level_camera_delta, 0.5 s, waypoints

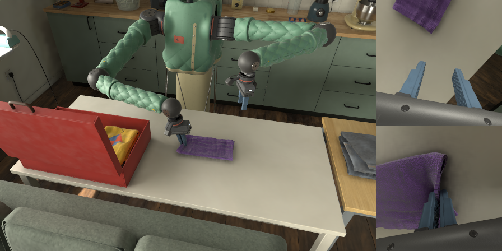R -17 923 988, 25 97 -6, -95 26 20, 5. L 251 727 1041, 0 100 0, -14 0 99, 45. Base. Camera 1739, 0 64 77, 100 -1 0

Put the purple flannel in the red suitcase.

R502489500500500500497 L500500500 B500500500
